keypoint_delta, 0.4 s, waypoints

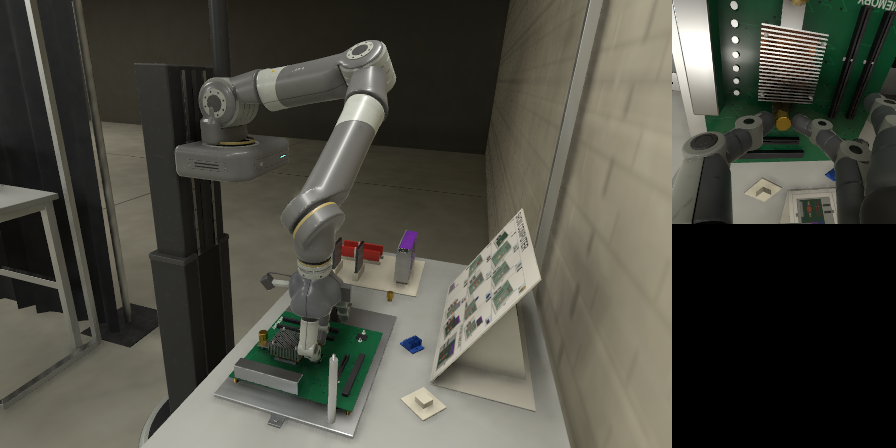R -18 495 671, 4 99 15, 24 -15 96, 19, tips 0 -23 175, 30 96 176, 0 19 177, -30 97 176. Base. Camera 566, 1 34 94, 100 -3 0

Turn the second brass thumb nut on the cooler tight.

R511500501504501496449499500t500499501i500518489m500503501r500522486 B500500500
